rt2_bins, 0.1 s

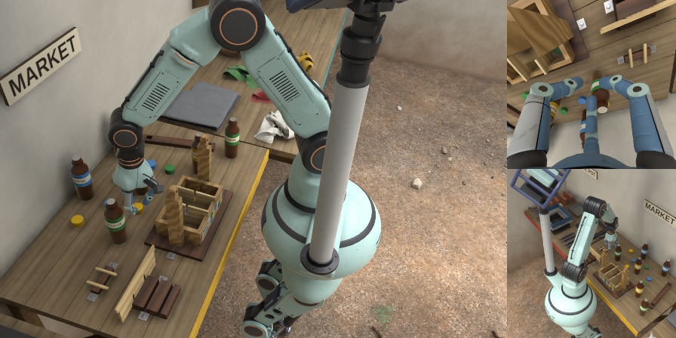R 416 174 196, 2 0 -100, 77 64 2, 28, tips 0 -22 146, 19 11 146, -19 11 147. Base. Camera -21 805 1041, 15 -71 -69, -96 -28 8

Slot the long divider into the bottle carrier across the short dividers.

0 125 143 124 128 128 113 204 128 128 128 128 128 128 128 128 128 128 128 128
